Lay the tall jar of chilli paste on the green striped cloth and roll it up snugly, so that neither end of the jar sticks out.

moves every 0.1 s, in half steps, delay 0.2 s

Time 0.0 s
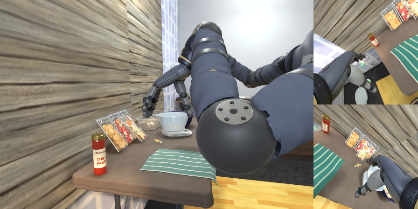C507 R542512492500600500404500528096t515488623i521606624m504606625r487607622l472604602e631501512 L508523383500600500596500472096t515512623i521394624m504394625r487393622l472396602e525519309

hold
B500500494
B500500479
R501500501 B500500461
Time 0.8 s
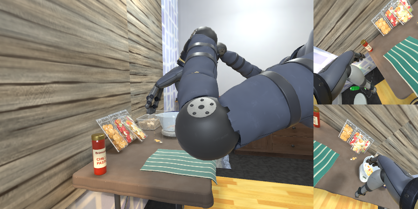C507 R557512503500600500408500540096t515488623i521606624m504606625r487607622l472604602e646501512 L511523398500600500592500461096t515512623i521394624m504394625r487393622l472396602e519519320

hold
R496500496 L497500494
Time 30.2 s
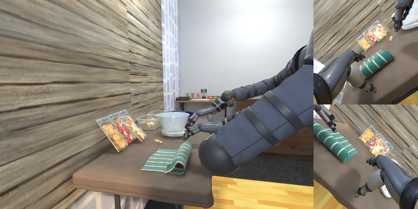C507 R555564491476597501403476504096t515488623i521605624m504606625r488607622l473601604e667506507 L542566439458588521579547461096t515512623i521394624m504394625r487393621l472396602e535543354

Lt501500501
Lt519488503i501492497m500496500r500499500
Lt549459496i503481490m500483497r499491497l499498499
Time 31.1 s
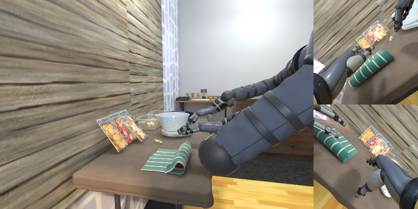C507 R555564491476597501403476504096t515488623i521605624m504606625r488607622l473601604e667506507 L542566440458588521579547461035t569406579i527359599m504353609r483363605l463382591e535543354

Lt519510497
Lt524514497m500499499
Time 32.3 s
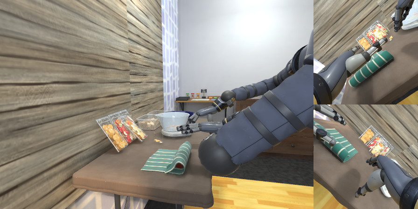C507 R555564491476597501403476504096t515488623i521605624m504606625r488607622l473601604e667506507 L542566440458588521579547461079t613446559i527357597m504347602r482355598l461380589e535543354

Lt505526487
L500504500t502527487
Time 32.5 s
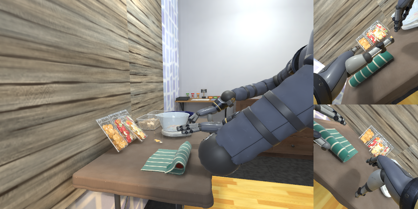C507 R555564491476597501403476504096t515488623i521605624m504606625r488607622l473601604e667506507 L542566440458588521579547461095t619461553i527357597m504347602r482355598l461380589e535543354

L501522499t500526487
L501544499
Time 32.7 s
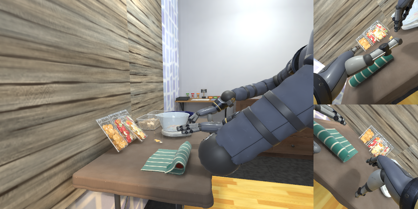C507 R555564491476597501403476504096t515488623i521605624m504606625r488607622l473601604e667506507 L542566440458588521579547461096t623478544i527357597m504347602r482355598l461380589e535543354

L501566499t499509495
L501578499e515520489
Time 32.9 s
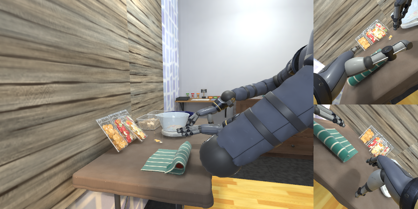C507 R555564491476597501403476504096t515488623i521605624m504606625r488607622l473601604e667506507 L542570439458588521579547461096t623494536i527357597m504347602r482355598l461380589e536543354

L501570499e512514492
L499554501
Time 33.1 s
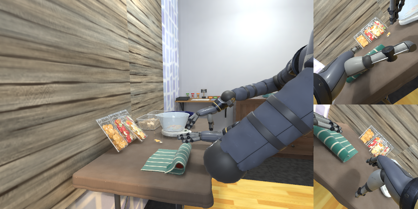C507 R555564491476597501403476504096t515488623i521605624m504606625r488607622l473601604e667506507 L542578439458589520579547461096t622497535i527357597m504347602r482355598l461380589e538546352

L489540502
L476528506
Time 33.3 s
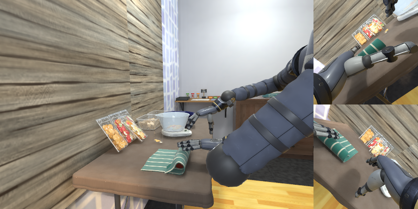C507 R555564491476597501403476504096t515488623i521605624m504606625r488607622l473601604e667506507 L542585439458588521579547461096t622499534i527357597m504347602r482355598l461380589e539548351

L457520512
L437518517e480484496
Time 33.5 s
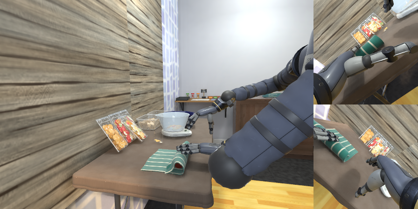C507 R555564491476597501403476504096t515488623i521605624m504606625r488607622l473601604e667506507 L541588440457588521579548461096t622499534i527355596m504347602r482355597l460378586e540549351

L428516520e476480498
L427518521e479482498
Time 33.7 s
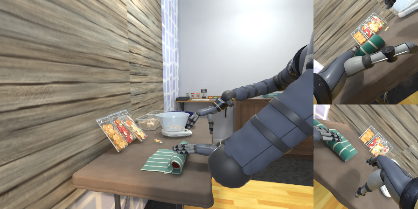C507 R555564491476597501403476504096t515488623i521605624m504606625r488607622l473601604e667506507 L535589442456587521578549461096t622499534i526355595m504347602r482354596l460375583e539548351

L427520521e483484499
L428520520e486484499
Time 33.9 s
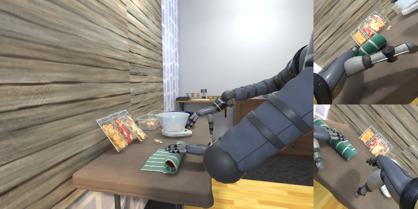C507 R555564491476597501403476504096t515488623i521605624m504606625r488607622l473601604e667506507 L527589444456587520578549461096t622499534i526356596m504347602r482354597l460375582e537545351

L428520520e489486502
L428522520e490488504
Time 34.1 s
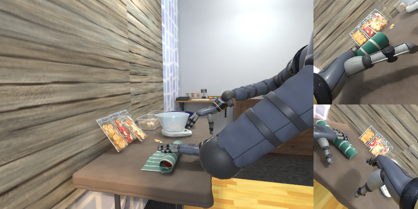C507 R555564491476597501403476504096t515488623i521605624m504606625r488607622l473601604e667506507 L519590446456587520578549461096t622499534i526356596m504347602r482355597l460375583e535543352

L436522516e493490507
L449518512e494492505
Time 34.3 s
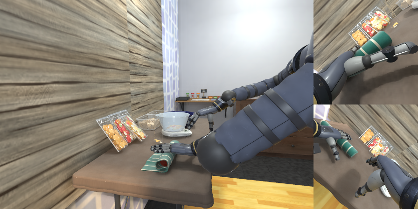C507 R555564491476597501403476504096t515488623i521605624m504606625r488607622l473601604e667506507 L511590449456588520578548460096t622499534i526356596m504347602r482355598l460376585e533541352

L469506507503500497500
L483496502
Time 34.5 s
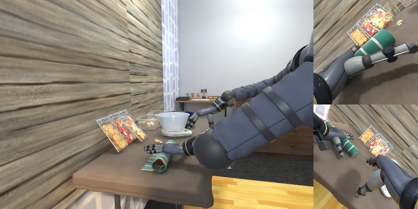C507 R555564491476597501403476504096t515488623i521605624m504606625r488607622l473601604e667506507 L505591451457588520579547460096t622499534i526356596m504347602r482355598l460378587e532539354

L489476500
L496460498
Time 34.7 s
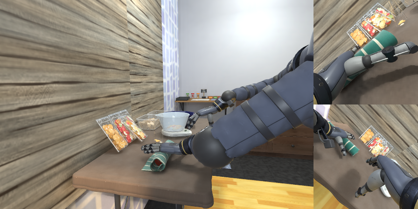C507 R555564491476597501403476504096t515488623i521605624m504606625r488607622l473601604e667507507 L503590451458588520579547460096t622499534i526356597m504347602r482355598l461379588e531538354

L501458499
L501470501
